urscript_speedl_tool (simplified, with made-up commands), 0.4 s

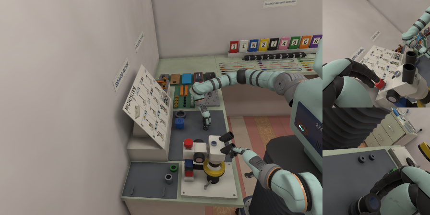R 164 830 871, 0 100 0, 23 0 -97, 31, tips 13 17 104, 18 60 105, 4 61 105. L 183 556 382, -22 88 41, 40 47 -79, 54, tips 12 -6 105, 17 -73 105, 3 -73 105. Base. Camera 1681, -8 62 78, 99 12 0

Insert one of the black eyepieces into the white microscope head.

right: speedl(in_tool([0.000, 0.000, 0.000, 0.00, 0.00, 0.00]), a=5)
right: rq_move(217)
right: set_thumb([0.000, 0.004, -0.001])
right: set_index([0.000, -0.005, 0.000])
right: set_middle([0.000, -0.009, -0.001])
left: speedl(in_tool([0.000, 0.000, 0.000, 0.00, 0.00, 0.00]), a=5)
left: rq_move(84)
left: set_thumb([0.000, 0.000, 0.000])
left: set_index([0.000, 0.000, 0.000])
left: set_middle([0.000, 0.000, 0.000])
set_base([0.000, 0.000, 0.000])
